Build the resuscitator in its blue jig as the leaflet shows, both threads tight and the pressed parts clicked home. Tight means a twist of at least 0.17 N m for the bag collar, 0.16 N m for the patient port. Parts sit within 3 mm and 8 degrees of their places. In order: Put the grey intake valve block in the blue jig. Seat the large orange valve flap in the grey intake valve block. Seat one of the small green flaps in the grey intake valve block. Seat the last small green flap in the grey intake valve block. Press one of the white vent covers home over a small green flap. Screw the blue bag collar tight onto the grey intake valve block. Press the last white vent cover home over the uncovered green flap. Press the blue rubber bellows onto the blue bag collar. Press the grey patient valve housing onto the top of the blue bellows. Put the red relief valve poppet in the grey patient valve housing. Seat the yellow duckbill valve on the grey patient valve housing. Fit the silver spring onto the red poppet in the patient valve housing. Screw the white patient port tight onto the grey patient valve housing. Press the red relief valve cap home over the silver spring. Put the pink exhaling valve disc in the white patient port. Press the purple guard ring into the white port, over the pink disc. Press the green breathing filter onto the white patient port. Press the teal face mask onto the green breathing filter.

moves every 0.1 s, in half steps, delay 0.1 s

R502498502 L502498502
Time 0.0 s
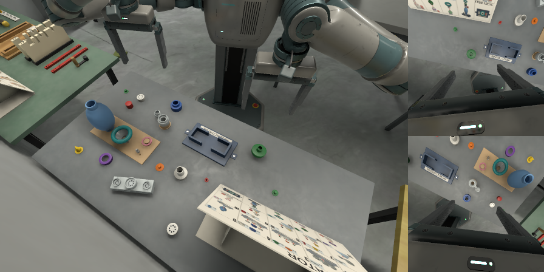C558 R447608388500600500402500518128e381578425 L543615344500600500402500518128e620584350

R499506490500504500500e500498500 L515502506500496500500e513496506
R495516471500512500500e500496500 L535506510500490500500e545484515
R492530449500522500500e502490500 L563514517500478500500e580468527
R490540428500534500500e504482498 L588518524500466500500e612448545
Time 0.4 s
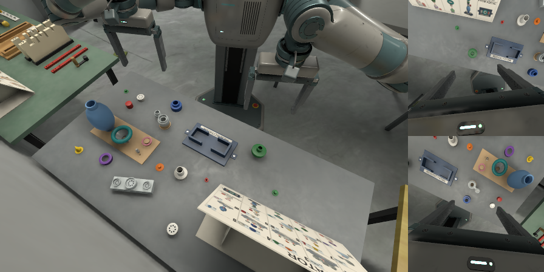C558 R446610384500600500403500523128e381578425 L548617345500600500401500512128e626582352

R487546418500542502500e507476495 L607522530500458502500e632438563
R486550412498546502495e509474489 L617526533500456502500e635454573
R484550410498548502500e514482481 L619526533502454502500e625484572
R484552410496548500486e517498472 L619528533502454500500e613508573
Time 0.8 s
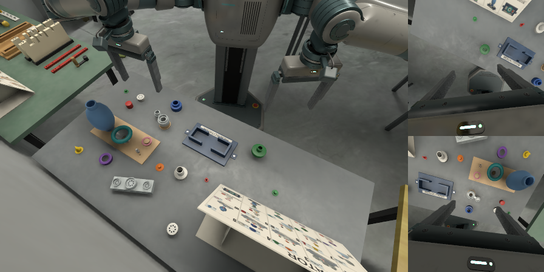C558 R443619370500600501412499547123e382574423 L566621350500600499401500487128e648574363

R482552407498550500500e520512464 L615526533502454500500
R482554409498548500485 L609526532502458500500
R482554409498548502500 L594520526500464500500
R484554410496548502485 L572516522500474498500
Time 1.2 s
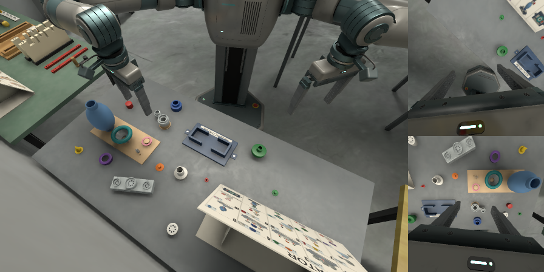C558 R440627356500600501426499567094e385575419 L583625354499600500406499465128e662576373

R484554410498548502500 L547508515500484498500
R484554410498550500485 L523504509
R484556410498548500500
R482554409498548502500
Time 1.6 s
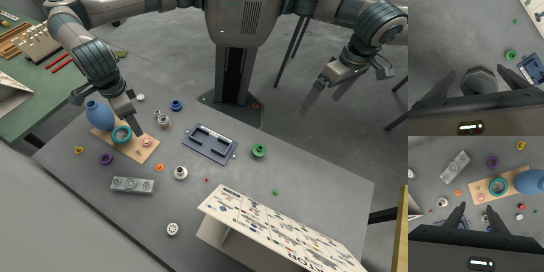C558 R437636340500600501448499585064e390579411 L591627356500600500410500456128e670578380

R484556412498548502500
R484554412498550502500
R486556412496550502500
R484556412496548502497e557524444
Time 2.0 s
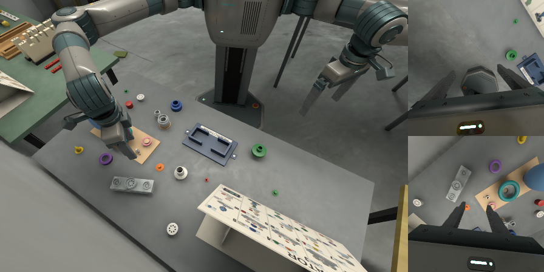C558 R434646325500600501474499597064e396583402 L591627356500600500410500456128e670578380

R485558414498548500497e560526446
R485560418498548500500e567524441
R488556428498540502500e564526451
R490550447498526502500e555528458
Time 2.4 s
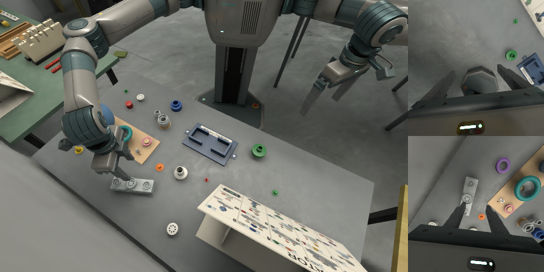C558 R431657309501600501505499600061e409588391 L591627356500600500410500456128e670578380

R494534465496514502500
R496518483
hold
hold
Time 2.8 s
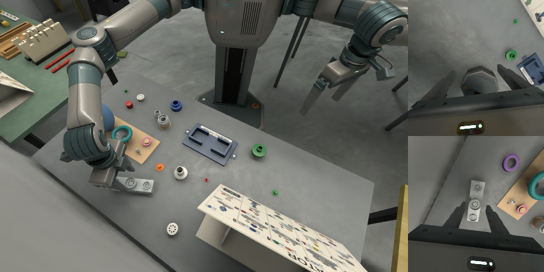C558 R430661305500600500511500599061e412591388 L591627356500600500410500456128e670578380

R500500502500500500500
hold
hold
hold
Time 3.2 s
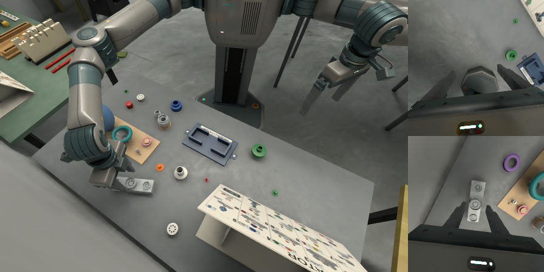C558 R430662305500600500511500599061e412591388 L591627356500600500410500456128e670579380

hold
R500496504 L500496504
hold
R500496504
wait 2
R500516502
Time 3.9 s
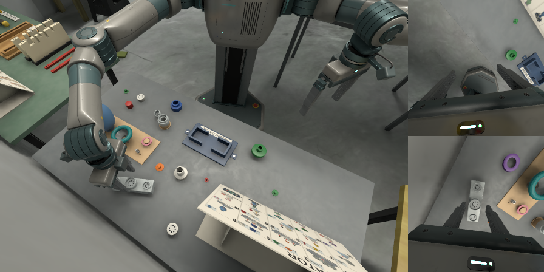C558 R430661305500600500511500599061e412591388 L591627356500600500410500456128e670578380

R500532502
R500548500
R500550500
R500544500
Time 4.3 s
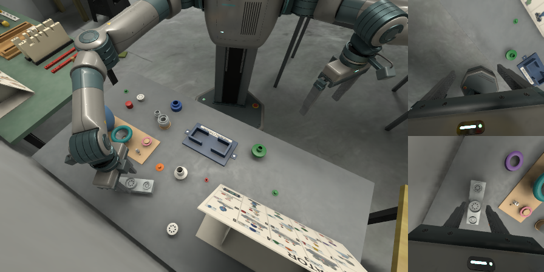C558 R430668304500600500511500599061e413594388 L591627356500600500410500456128e670578380

R500536500
R500524500
R500514500
hold
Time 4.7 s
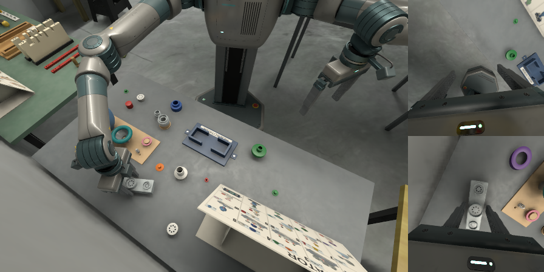C558 R430673304500600500511500599061e414597388 L591627356500600500410500456128e670578380

hold
hold
R502498502498500500460
R502498502498500500460
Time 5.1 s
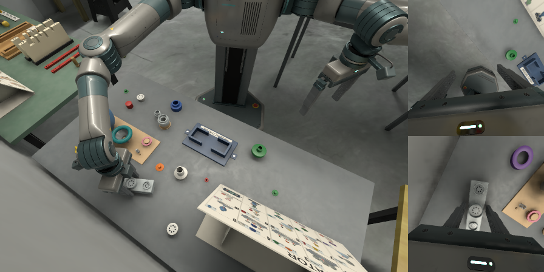C558 R430674304500600500511500599058e414597388 L591627356500600500410500456128e670578380

R500498504500500500460
R500500504500500500490
R500498504500500500490
R500498502500500500490
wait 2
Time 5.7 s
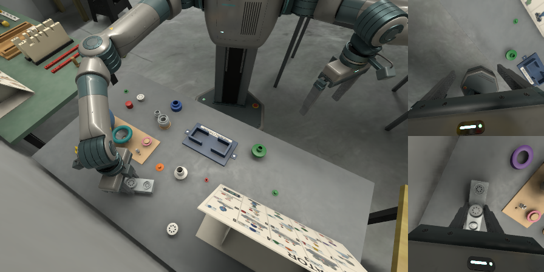C558 R430674304500600500511500599045e414597388 L591627356500600500410500456128e670578380

hold
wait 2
R501476506500502500500
R505452513500504500500
R517426532500508500500
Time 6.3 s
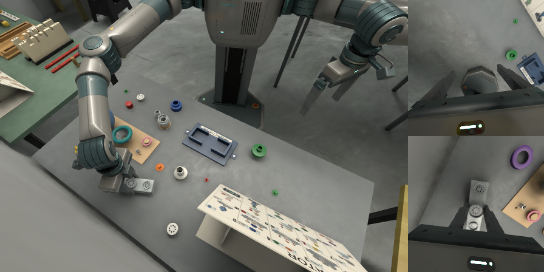C558 R430672304500600500511500599045e413596388 L591627356500600500410500456128e670578380

R528414555500512500500
R548420580500516500500
R564432594500518498500
R579448601502518498500
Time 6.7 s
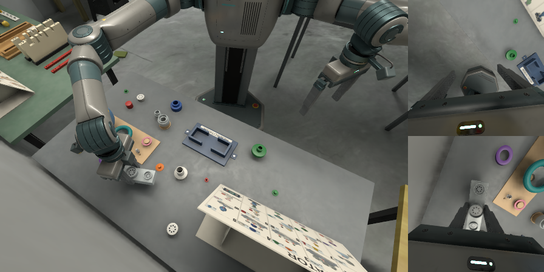C558 R434661311499600499517501599045e406591393 L591627356500600500410500456128e670578380

R589460602502518498500
R600472600502520498500
R608480593502520498500
R615486585502520498500
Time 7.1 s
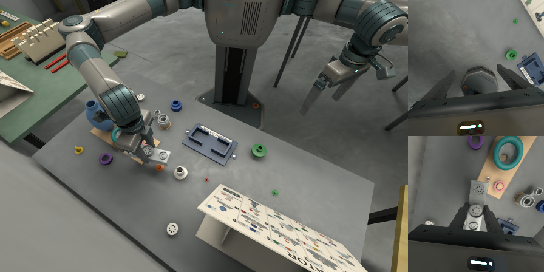C558 R449653328499600499528501596045e400587398 L591627356500600500410500456128e670578380

R620492578502518498500
R625500570502518498500e542498462
R630506561502518498500e553498456
R631512551502520500500
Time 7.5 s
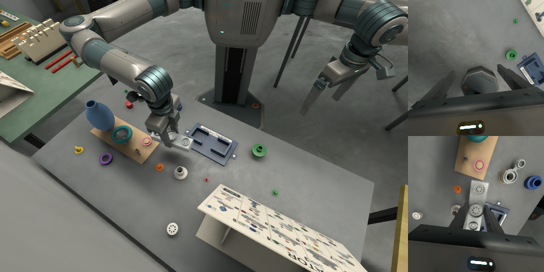C558 R471652342500600499540501592045e406586393 L591627356500600500410500456128e670578380

R630522543500518500500
R621530530500518500500
R606538520500514498500
R573544510500510498500
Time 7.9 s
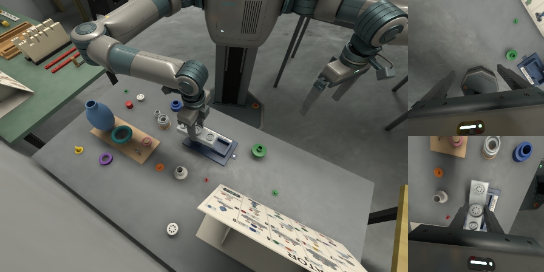C558 R491655348499600500548501588045e415588386 L591627356500600500410500456128e670578380

R542542505
R518530504
hold
hold
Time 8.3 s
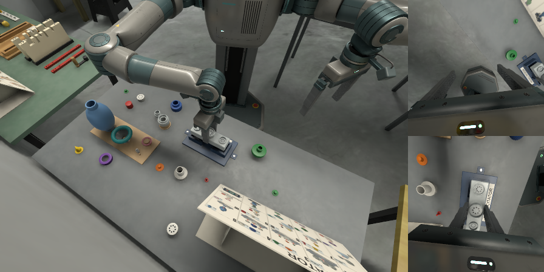C558 R501663349499600500552500585045e423592382 L591627356500600500410500456128e670578380

hold
hold
hold
R498502502
R498506500500502500500
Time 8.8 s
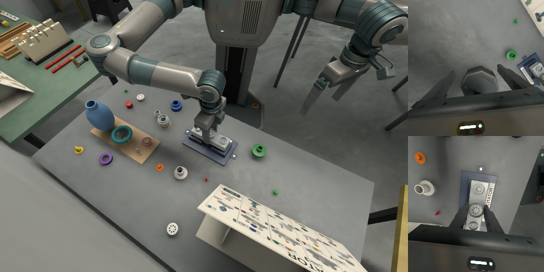C558 R501663349500600500552500585045e423593382 L591627356500600500410500456128e670578380

R498508500
R498510502
R498510502
R498512502
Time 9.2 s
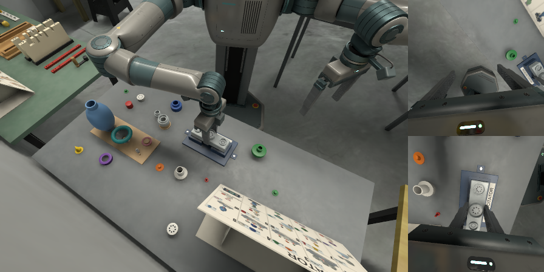C558 R501665348500600500553500585045e423594382 L591627356500600500410500456128e670578380

R500512502
R500512502
R500510502
R500510502
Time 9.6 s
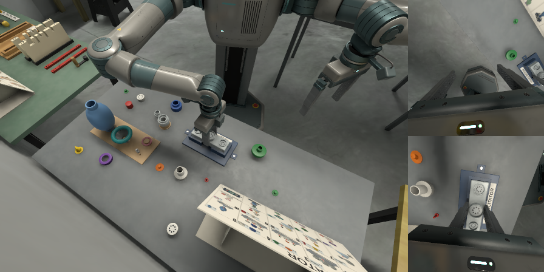C558 R501667348500600500553500585045e423595382 L591627356500600500410500456128e670578380

R500510502
R500510502
R500512502
R500512502
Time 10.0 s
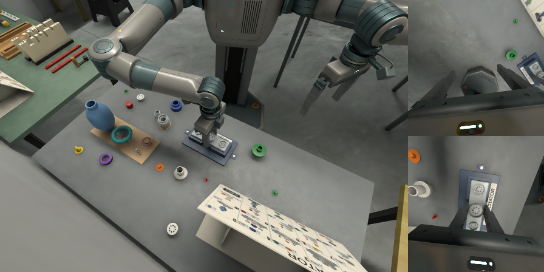C558 R501669348500600500553500585045e423596382 L591627356500600500410500456128e670578380

R500512502
R500510502
hold
hold
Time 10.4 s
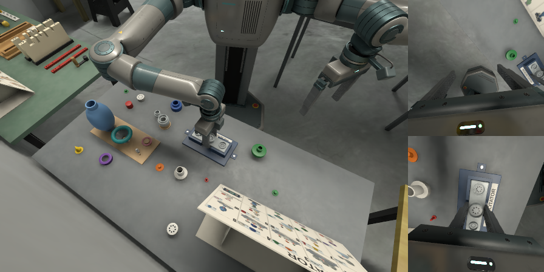C558 R501671348500600500553500585045e423598382 L591627356500600500410500456128e670578380

hold
R500498502
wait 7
R500498502500500500514
R500498502500500500510
hold
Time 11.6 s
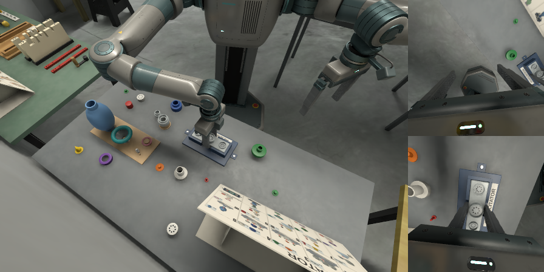C558 R501671348500600500553500585057e423598382 L591627356500600500410500456128e670578380

hold
R498494502
R498480502
R498462502
R498444502
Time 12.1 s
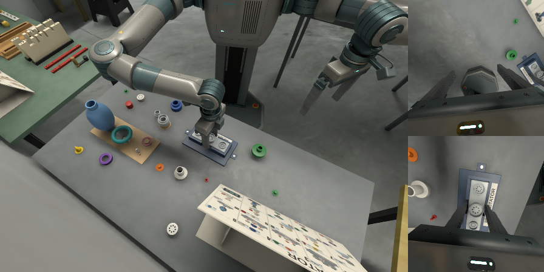C558 R501670348500600500553500585055e423596382 L591627356500600500410500456128e670578380

R494436501
R483434494
R464440484
R435452469
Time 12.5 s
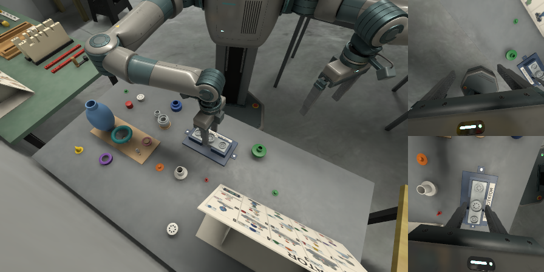C558 R500661348500600500553500585055e422592382 L591627356500600500410500456128e670578380

R412466456500500500488
R395482446
R386496443500500500486
R384508441
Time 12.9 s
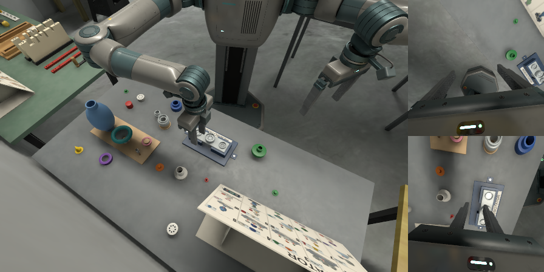C558 R487654341500600500552500585043e415588386 L591627356500600500410500456128e670578380

R384516443500500500495
R386526443
R390534443
R401548449
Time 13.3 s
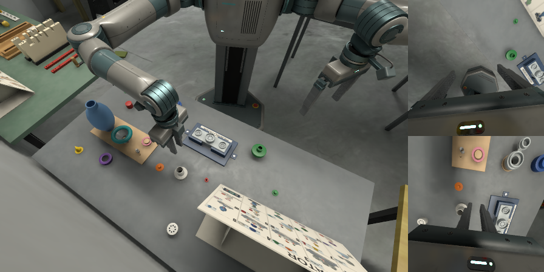C558 R468657331500600501552499585024e408590392 L591627356500600500410500456128e670578380

R418554459
R445554474498500502500
R468548484
R485530494
